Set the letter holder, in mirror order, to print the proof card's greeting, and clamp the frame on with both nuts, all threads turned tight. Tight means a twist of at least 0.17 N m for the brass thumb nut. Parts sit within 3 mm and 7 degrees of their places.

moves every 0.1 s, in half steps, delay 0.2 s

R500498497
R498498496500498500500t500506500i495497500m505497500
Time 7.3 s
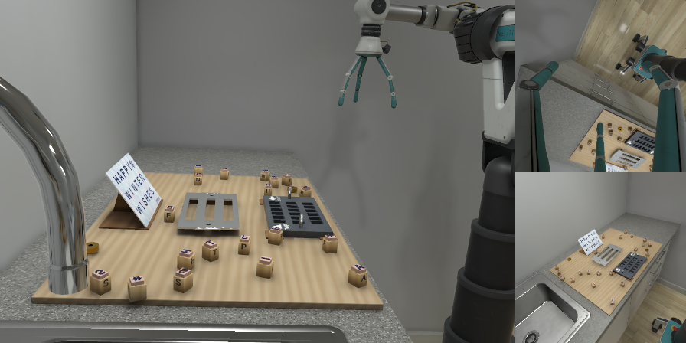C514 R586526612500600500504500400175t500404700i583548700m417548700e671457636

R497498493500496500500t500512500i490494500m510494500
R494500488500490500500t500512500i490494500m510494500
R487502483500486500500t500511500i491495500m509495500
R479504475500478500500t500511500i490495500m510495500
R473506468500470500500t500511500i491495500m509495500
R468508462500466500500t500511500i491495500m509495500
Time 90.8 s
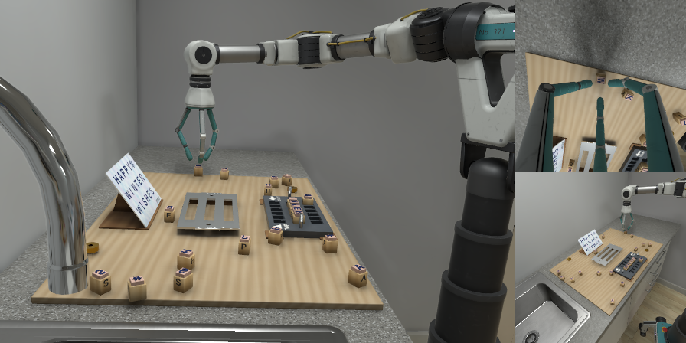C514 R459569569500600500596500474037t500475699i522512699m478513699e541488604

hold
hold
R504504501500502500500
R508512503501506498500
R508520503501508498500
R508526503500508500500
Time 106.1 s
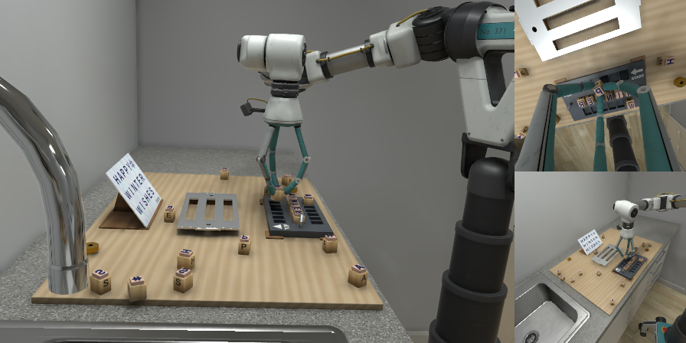C514 R513566490500600500576500565020t500481699i510506697m484509699e526505576

R503502507500516500500
Rt499509498
Ri499499500
hold
hold
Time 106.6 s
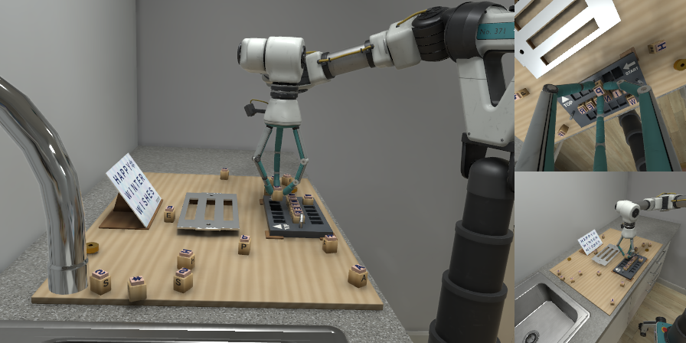C514 R513567492500600500584500554021t500481699i512506698m484509699e527505578

R504504498500502500500i498498499m509490496
R504508498499506502500t499509497m510489496
R503516500497508500500
R504520501
R502524501498504499500i498499499
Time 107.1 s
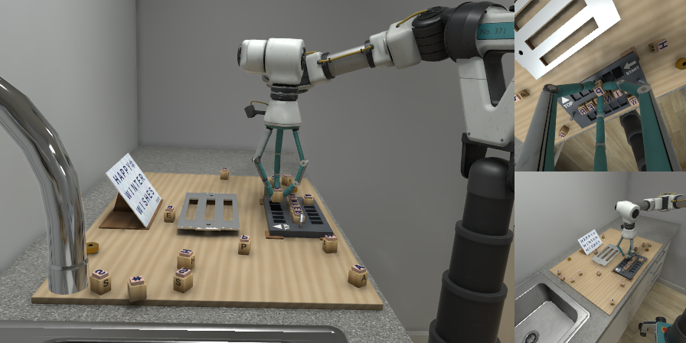C514 R513568492500600500585500552021t500482699i512506698m484510699e527506578

R501524498500502497500
R500520497501500496500
R501516498500500493500
R500512500500500493500
R500508500500500493500
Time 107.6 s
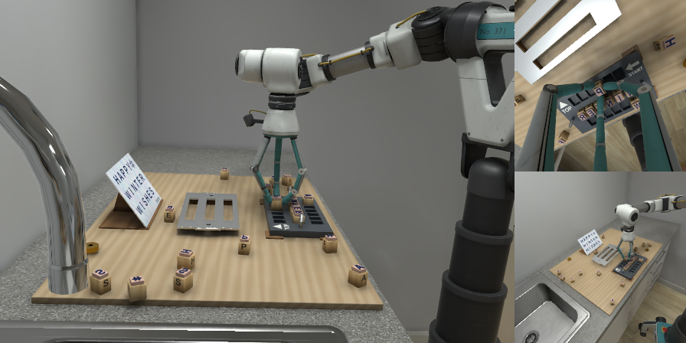C514 R513573492502600499586499550020t500482699i512507698m484510699e529507579

hold
hold
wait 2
Rt500505499i499499500m505494498
Rt500501500i500500501m500500501
Rt500499500i501501500m499500500
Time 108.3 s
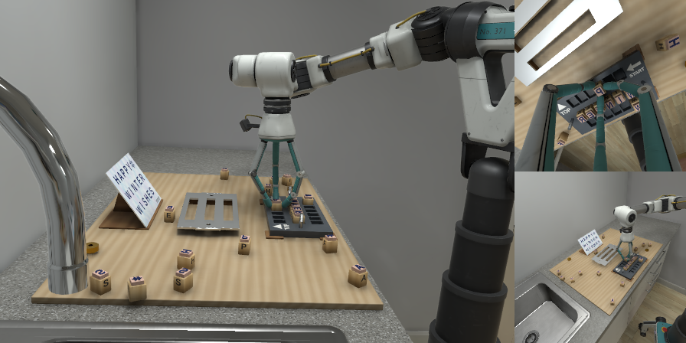C514 R513574492506600499586496550020t500482699i512507698m485510699e529508578

Rt500498500i502501500m499500500
Rm498500499
Rt500499500i502501500
hold
Ri502501500
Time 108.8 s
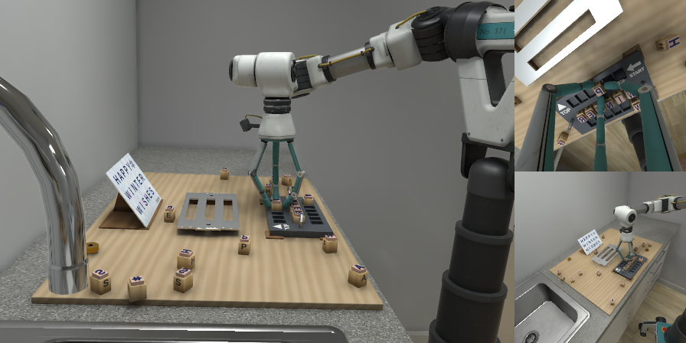C514 R513574492505600499586496550026t500479699i514508698m482511699e529508578

Ri503502501
hold
hold
R503496500
R503492500
R503486500
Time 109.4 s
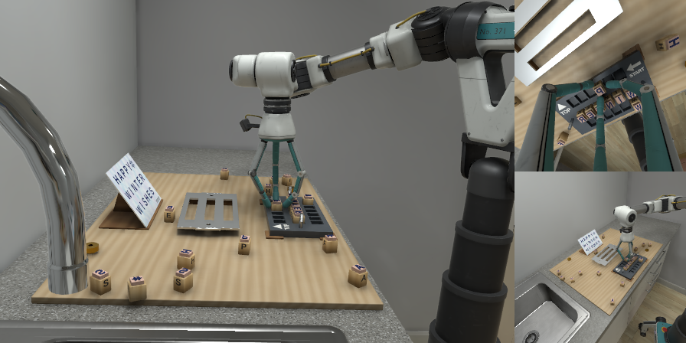C514 R513574492505600499586496550029t500479699i517510699m481511699e529508578

R503478500t500497500i503502500m497501500
R503470500i504502500
R502464497t500497500
R505462494500498500500
R509464481500494500500
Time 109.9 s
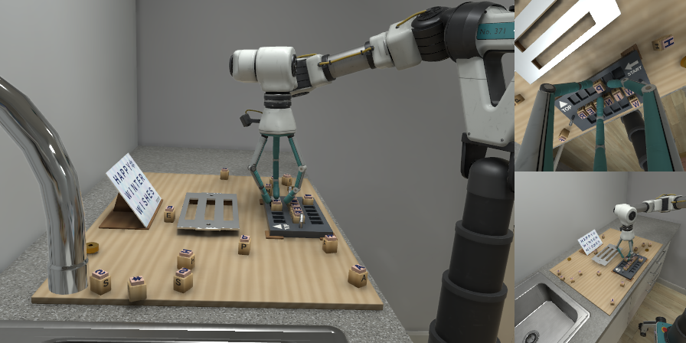C514 R513571492505600499586496550035t500476699i520512699m479512699e528507578

R516472467500486500500
R526482444499476502500
R533490420499466502500
R541496399499458502500
R549498382498452503500
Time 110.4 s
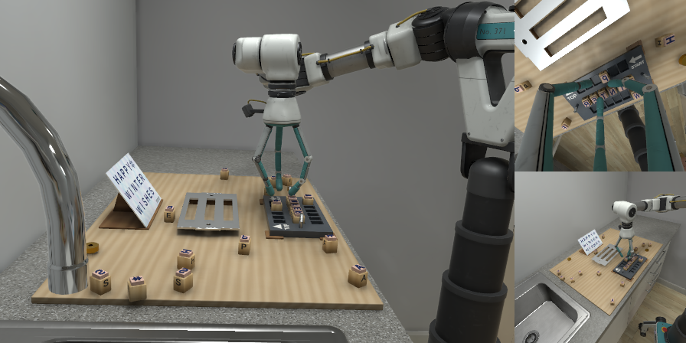C514 R516565484505600499580496560036t500475699i521512699m479512699e525507571

R553498373498446503500e467498382
R556498368499444504500e468488380
R555496367499444504500
R555498367498444503500
R556498368498444503500
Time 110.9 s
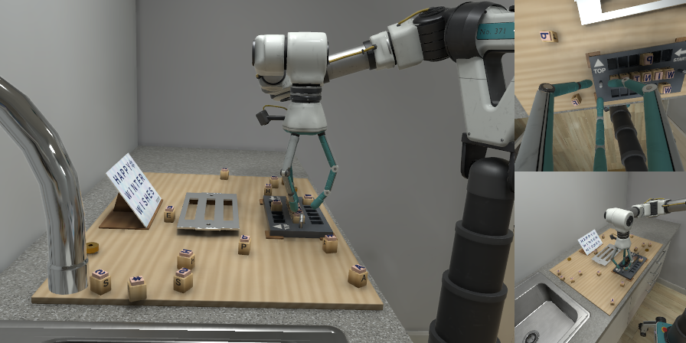C514 R526565459503600500552498585036t500475699i521512699m478512699e518508545

R556498368498444503500
R555498370498444503500
R553500373498446503500
R549506385498450503500
R543514400498456503500
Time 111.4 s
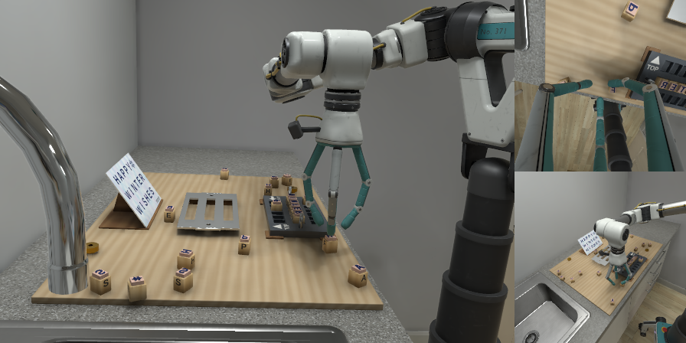C514 R536566431501600501515499599036t500475699i521512699m478512699e519506517

R534518423499466502500
R524518446499478502500
R515512469499486502500
R508508486
hold
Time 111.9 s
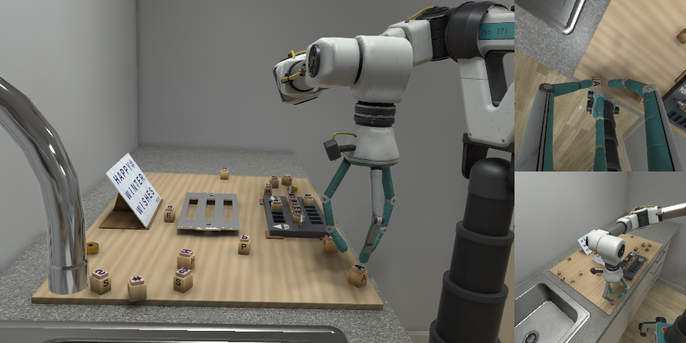C514 R542569416500600501492499600036t500475699i521512699m478512699e523506503

hold
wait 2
R504504498
R504510498
R504520498
R503526500
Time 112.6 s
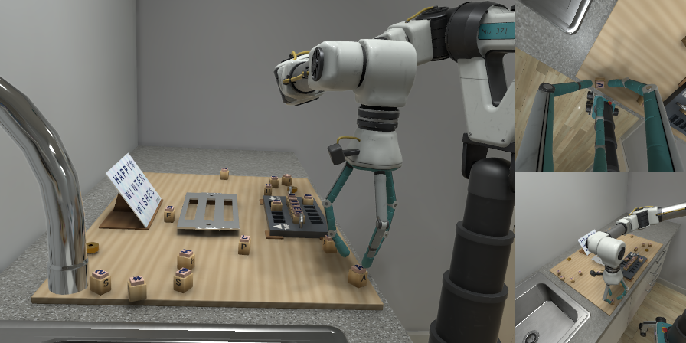C514 R543570415500600500490500599036t500475699i521512699m478512699e523506501

R503528500
R503526500t500502500i499499500m502499500
R503518500t500508500i494497500m507496500
R503512500t500501500i498499500m502499500
R503506500t500506498i492496498m508496497
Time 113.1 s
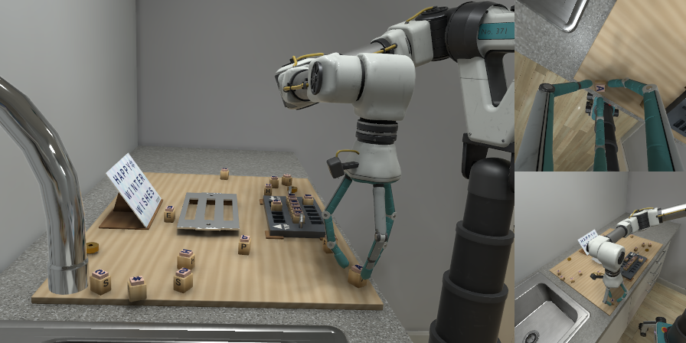C514 R543575415500600500490500600034t500477699i520512699m480512699e524509502

Rt500509497i488493496m512493496
Rt500511497i487492496m513493496
Ri489491496
Rt500506499i494493498m503498499
hold
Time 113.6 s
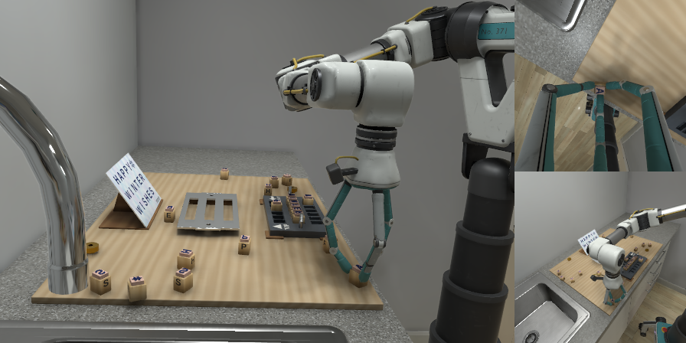C514 R543577415500600500490500600021t500481699i515510698m488507697e524509502

hold
R501492498m504498499
R501484498
R502468501
R501456506500498500500
R495448521500492500500i494492498
R488446541500484500500
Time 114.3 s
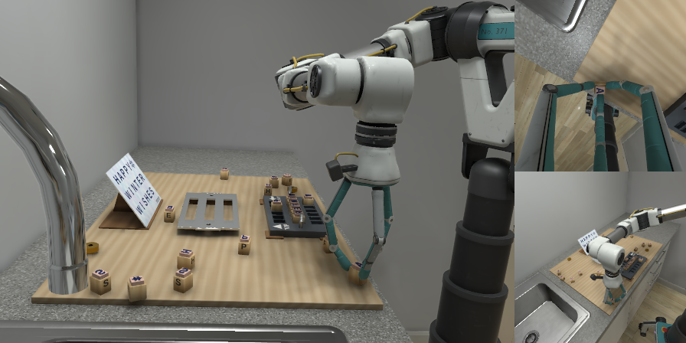C514 R543575415500600500490500600021t500481699i515510699m488507698e524508502

R477450570500476500500e473484567
R469456594501468498500
R460470617501460498500
R455482630501456498500
R455492638500454500500
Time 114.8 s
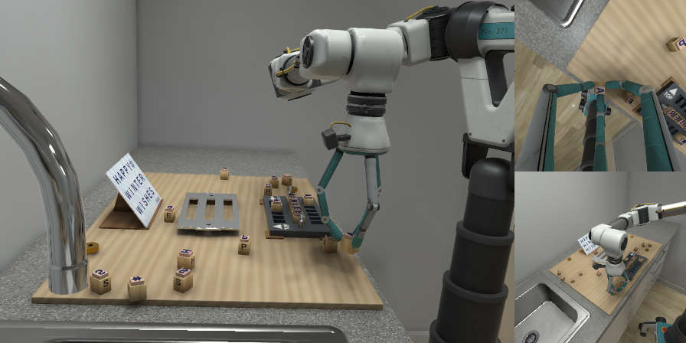C514 R538564427500600500476500597021t500481699i516509699m489507698e518503516

R455496640502452501500
R455498640502452501500
R452498641503452500500
R452498641501452498500
R452498641501452498500i493492497m503498499
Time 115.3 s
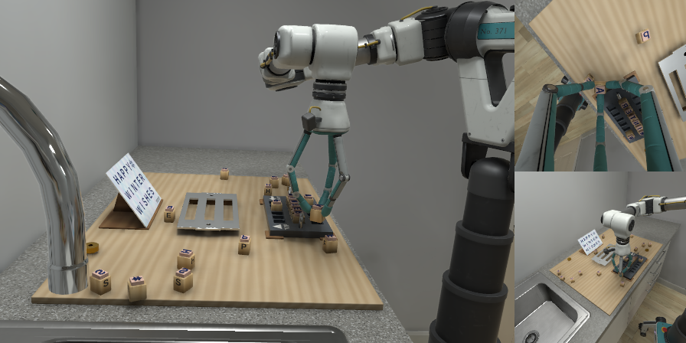C514 R529563453500600499448500585021t500481699i516509699m489507698e515501540

R453498639502452501500
R455500633502454501500
R461508618502458501500
R467514600503464500500
R478518571501474498500
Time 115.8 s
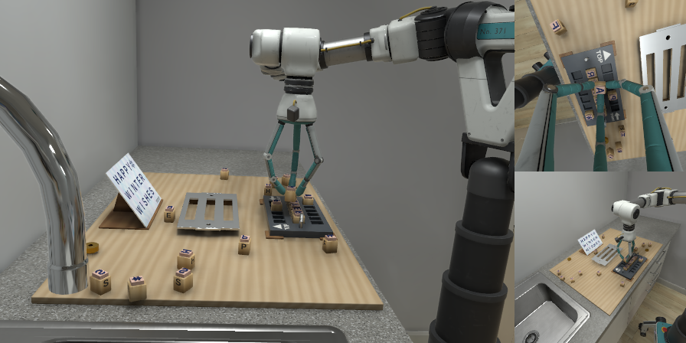C514 R517563485500600500420500560021t500481699i516509699m489507698e523495576

R486516547501482498500
R494512523
R497506510502496501500
R502500501m502498499
hold
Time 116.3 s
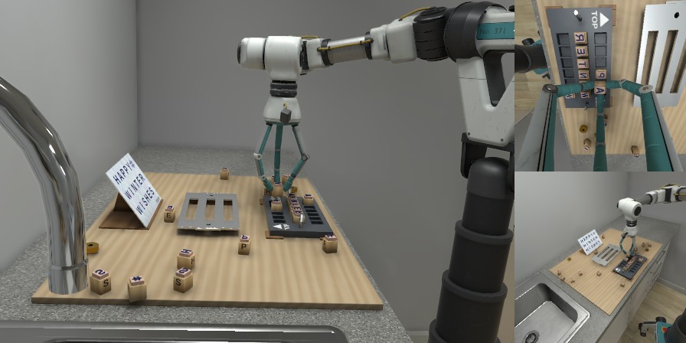C514 R513567498501600500412501547021t500481699i516509699m489507698e528493585

hold
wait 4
R502496497
hold
Ri492491496m501498499
R503498500
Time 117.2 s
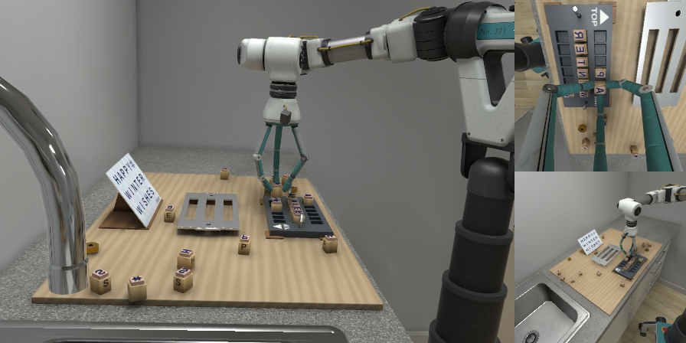C514 R513567498500600501412500547021t500481699i516509699m488507698e527493584

hold
hold
R503502500497498500500
R503508500497496500500
R502516501497496500500
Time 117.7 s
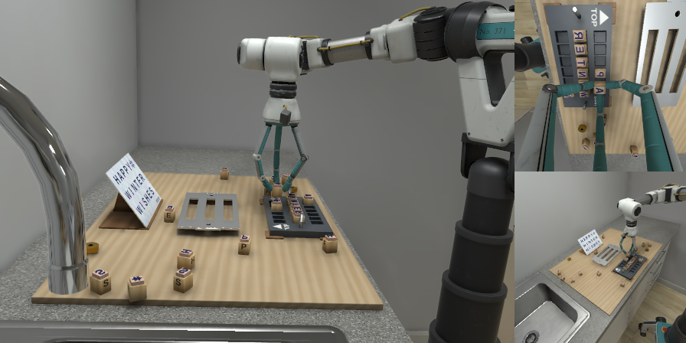C514 R513567498500600501412500547021t500481699i515509698m488507697e527493585

R502522501497496500500
R503524500
R503524500
R503520500
R503518500
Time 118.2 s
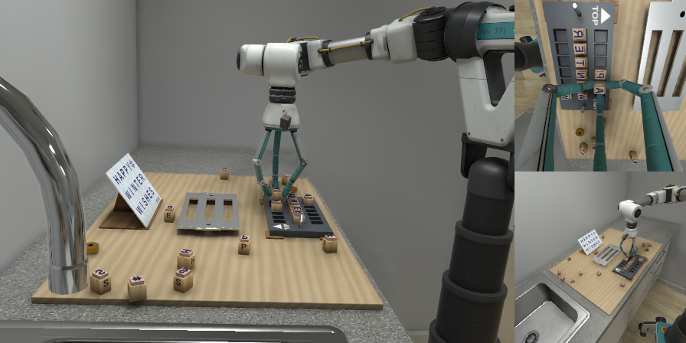C514 R513570498500600499410501545021t500481699i515509698m488507697e528494586

R503512500
R504508498
R502504497
hold
hold
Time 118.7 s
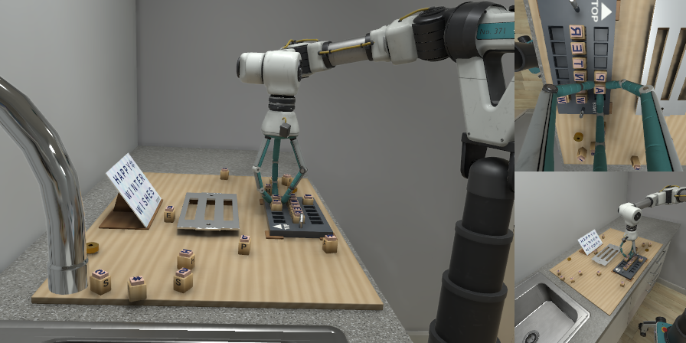C514 R513574498500600498410501544021t500481699i515509698m488507697e529496586

R503498500
hold
hold
Rt500504499i497496499m501500500
Rt500501500i500500501m501500500
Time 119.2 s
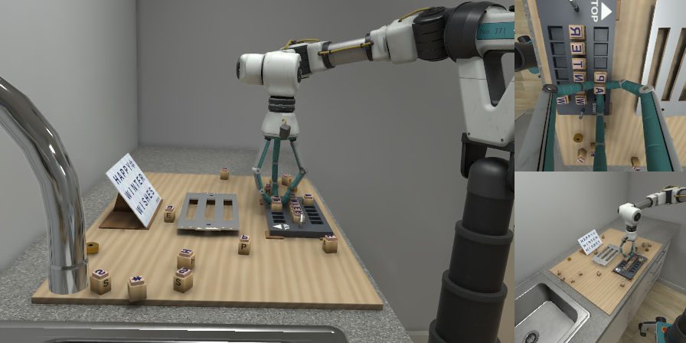C514 R513575498500600498410501544021t500481699i515509698m488507697e529496586

Rt500499500i501500500m499500500
Rt500498500i501500499m498500500
Rm498501500
Rm499501500
hold
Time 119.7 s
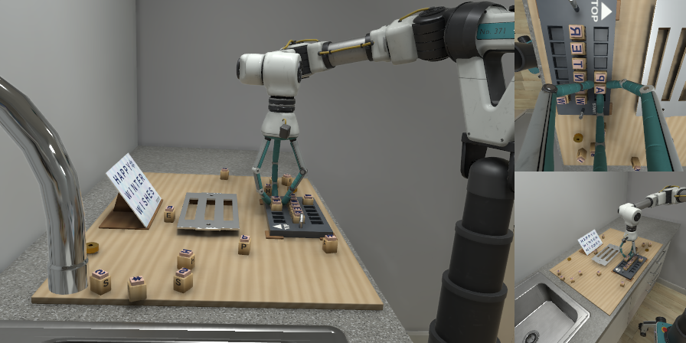C514 R513575498500600498410501544024t500479699i517510699m487507697e529496586

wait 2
R503496500
R503492500
R503488500
R504480498t500497500i502501500m498501500
R504474498
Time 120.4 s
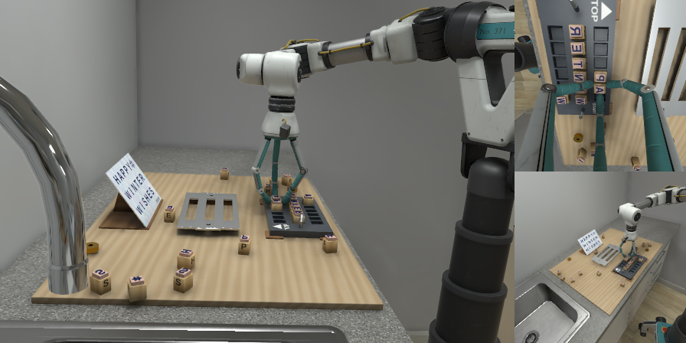C514 R513574498500600498410501544026t500478699i517510698m486508698e529496586

R502468497t500498500m496502501
R502468494i502501501m496503501
R499472482500498500500i502501501m496503501
R494482464500494500500m497502501
R486490441500490500500m498501501
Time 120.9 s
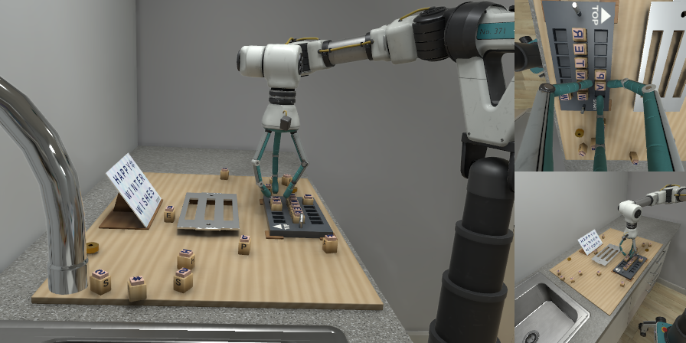C514 R513570498500600498410501545032t500476699i519511699m482510698e528494586

R478496415502486501500
R471496393502482501500
R467496375502480501500
R467498365502478501500
R465498361500478500500
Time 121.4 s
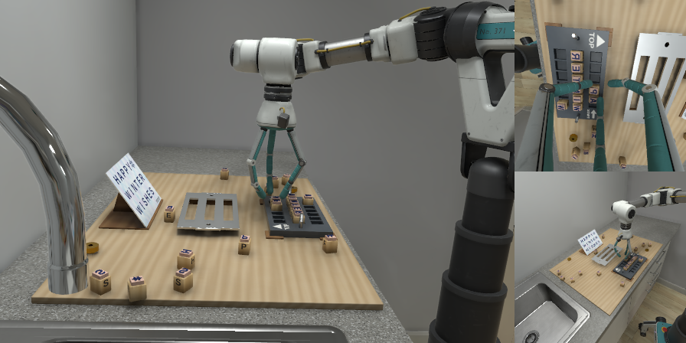C514 R508568483500600499407501536036t500476699i521512699m479512699e520497568

R467498362499478502500
R466496367499478502500
R469498379500480503500m499500500
R475502395500484503500
R480504419500488503500
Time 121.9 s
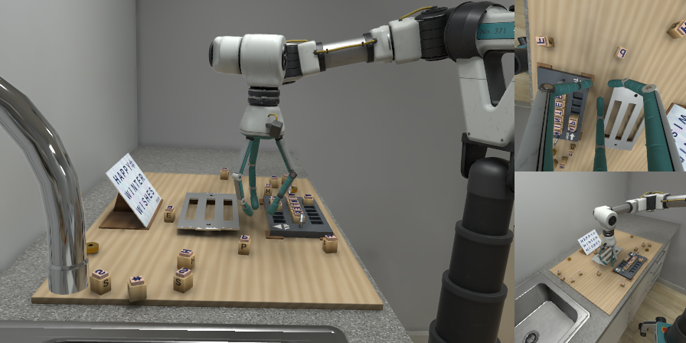C514 R500568454501600500402501521036t500476699i521512699m479512699e515498539

R488506445499490502500
R493506468
R497502483
R500500493
hold
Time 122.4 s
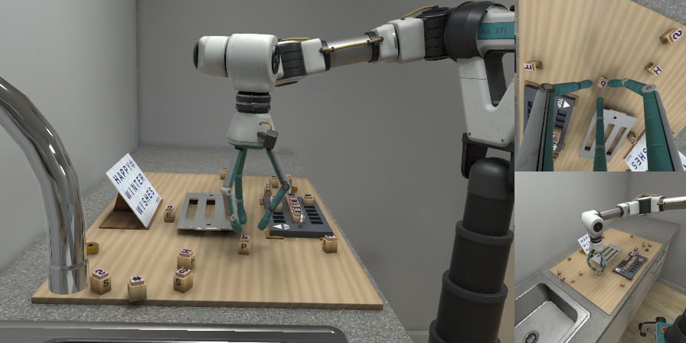C514 R497569441501600500401500514036t500476699i521512699m478512699e515498528

hold
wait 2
R503504500
R504512501500498500500
R504520501
R504526501500496500500
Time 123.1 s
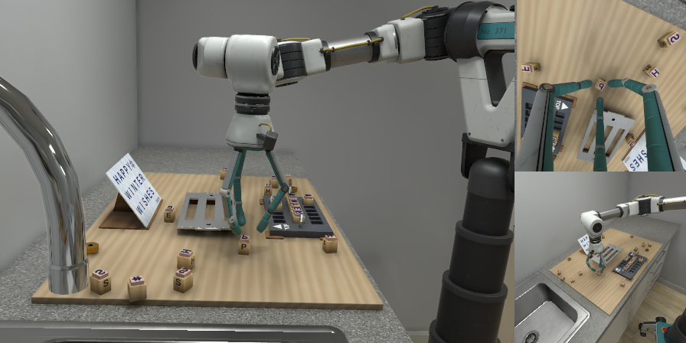C514 R496570440500600500401500513036t500476699i521512699m478512699e515498527

R503528500
R504526498t500502500i498499500m503499500
R504520498t500508500i496498500m507496500
R504512498t500504500m504498500
R503506500t500504500i496498500m504498500
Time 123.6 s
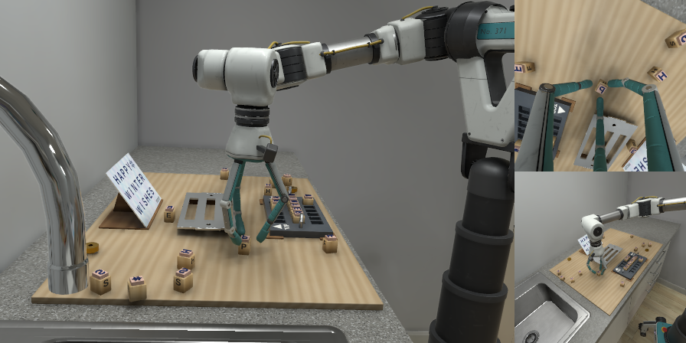C514 R497575440500600500401500511033t500477699i520512699m480511699e516501527

Rt500501500i498499500
Rt500505499i493496498m508496498
Rt500509497i488493496m513493495
Rt500509497i486493495m514493495
hold
